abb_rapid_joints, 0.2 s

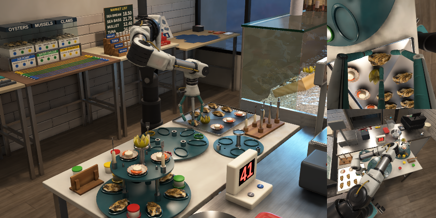R joints 88 80 -113 127 -107 70 126, 305 -303 29, 0 0 -100, -25 97 0, 66, tips 0 -39 199, 34 20 199, -34 20 199. Torso joints 479. Base. Camera 602 -2171 820, -22 91 -36, 97 23 -2
MoveAbsJ [87.6,79.6,-113.1,126.8,-106.6,70.1,125.7], vmax, fine, tool0;
g_MoveTo 65.6;
Set_thumb [0.0,-39.1,199.5];
Set_index [33.8,19.7,199.3];
Set_middle [-34.1,19.6,199.1];
Set_torso [479.2];
Set_base [0.0,0.0,0.0];

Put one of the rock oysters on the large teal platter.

g_MoveTo 44.1;
Set_thumb [0.0,-27.1,199.5];
Set_index [23.9,13.5,199.3];
Set_middle [-24.3,13.9,199.1];
Set_base [0.0,-0.1,0.0];
